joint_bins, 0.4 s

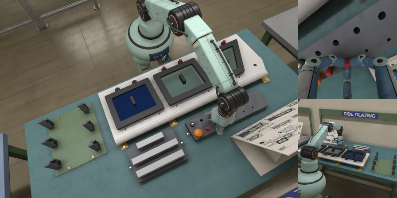R joints 0 50 53 0 67 -28, 642 1 34, 0 0 -100, 88 48 0, 11, tips 0 -14 132, 12 6 132, -11 6 132. Torso joints 232. Base. Camera 809 -328 866, -46 11 -88, 43 90 -11

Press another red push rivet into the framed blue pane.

128 125 126 128 133 128 0 128 128 128 128 128 128 128 128 128 128 128 128 128
